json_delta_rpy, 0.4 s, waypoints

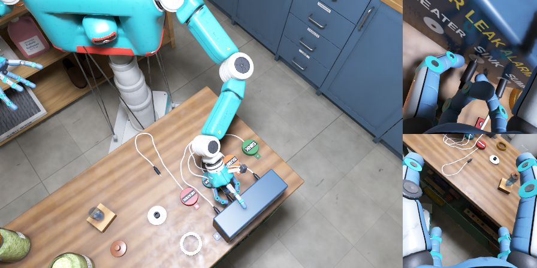R 387 -142 328, 24 81 -54, 78 -49 -39, 126, tips 0 -73 123, 72 0 123, 0 72 123, -72 0 123. L 610 503 54, 56 43 -71, 54 46 71, 66, tips 0 97 106, 18 0 124, 0 17 79, -18 0 123. Base. Camera 885 437 1086, -44 -4 -90, -8 100 -1

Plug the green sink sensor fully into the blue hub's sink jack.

{"right": {"position": {"x": 0.0, "y": -0.1, "z": 0.0}}, "left": {"position": {"x": -13.5, "y": -14.8, "z": -2.5}, "rotation": {"roll": 4.4, "pitch": -5.9, "yaw": 4.0}, "thumb": {"thumb_x": 0.0, "thumb_y": 1.2, "thumb_z": -0.4}, "index": {"index_x": -0.1, "index_y": 0.0, "index_z": 0.0}, "middle": {"middle_x": 0.0, "middle_y": -0.1, "middle_z": 0.1}, "ring": {"ring_x": 0.3, "ring_y": 0.0, "ring_z": 0.9}}, "base": {"forward": -0.1, "left": 0.0, "turn_left": 0.0}}
